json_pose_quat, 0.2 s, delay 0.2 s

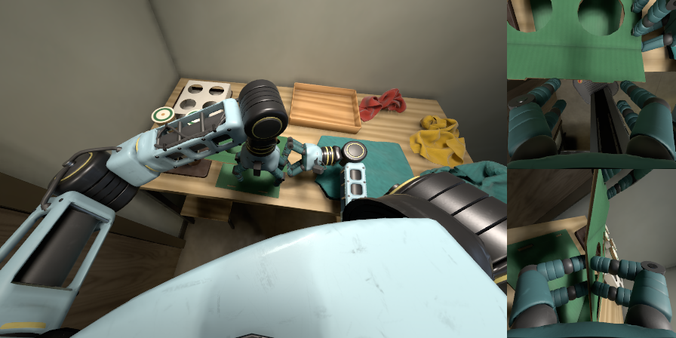R 366 -209 925, 41 89 -17, 50 -6 86, 0, tips 19 -8 107, 19 5 103, -19 7 103, -19 -7 104. L 305 -117 987, 4 -2 -100, -51 -86 0, 82, tips 16 48 131, 19 -50 131, -19 -47 131, -19 48 131. Base. Camera 114 -25 1387, 46 -18 -87, -37 -93 0
{"right": {"position": [0.366, -0.209, 0.925], "rotation": [0.022, -0.345, -0.684, -0.642], "gripper": 0.000, "thumb": [0.019, -0.008, 0.107], "index": [0.019, 0.005, 0.103], "middle": [-0.019, 0.007, 0.103], "ring": [-0.019, -0.007, 0.104]}, "left": {"position": [0.305, -0.117, 0.987], "rotation": [0.007, 0.964, -0.265, 0.020], "gripper": 0.082, "thumb": [0.016, 0.048, 0.131], "index": [0.019, -0.050, 0.131], "middle": [-0.019, -0.047, 0.131], "ring": [-0.019, 0.048, 0.131]}, "base": [0.000, 0.000, 0.000]}

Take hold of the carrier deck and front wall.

{"right": {"position": [0.371, -0.214, 0.924], "rotation": [0.036, -0.366, -0.673, -0.642], "thumb": [0.019, -0.001, 0.099], "index": [0.019, -0.003, 0.096], "middle": [-0.019, -0.003, 0.096], "ring": [-0.019, 0.004, 0.096]}, "left": {"position": [0.314, -0.124, 0.970], "rotation": [0.008, 0.963, -0.269, 0.024], "gripper": 0.067, "thumb": [0.020, 0.049, 0.131], "index": [0.019, -0.045, 0.131], "middle": [-0.019, -0.048, 0.131]}}
